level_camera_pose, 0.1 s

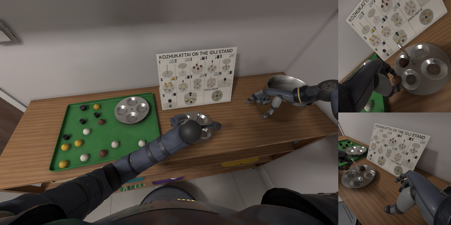R 392 490 365, -45 87 -21, -44 0 90, 52, tips 15 1 124, 15 92 125, 6 44 74, -10 40 66, -22 39 60. L 61 570 298, 0 100 0, 16 0 -99, 14, tips 15 -27 124, 15 -66 125, 6 -45 64, -10 -42 57, -22 -41 52. Base. Head -3 55. Camera 642, 0 82 57, 100 0 0
R598622341455587479456500590052t500500500i500500500m500500500r500500500l500500500 L515643324500600500516500401014t500500500i500500500m500500500r500500500l500500500 B500500500 E500500

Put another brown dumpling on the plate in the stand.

R598622341455587478456500590052r499500499 L522646324500600500517500402000t500494499i501506499r500501501l501501500
